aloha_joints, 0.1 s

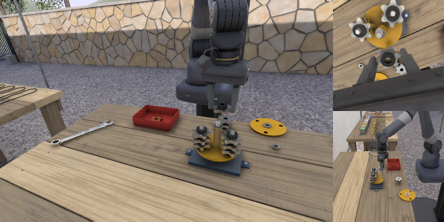R joints -22 32 90 0 58 29, 463 165 974, 0 0 -100, -13 -99 0, 51. Torso joints 519. Base. Camera 947 231 1210, -80 -39 -46, -41 91 -7
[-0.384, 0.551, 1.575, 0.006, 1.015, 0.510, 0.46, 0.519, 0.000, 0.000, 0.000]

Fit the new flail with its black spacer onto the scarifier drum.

[-0.383, 0.555, 1.579, 0.005, 1.008, 0.508, 0.36, 0.519, 0.000, 0.000, 0.000]
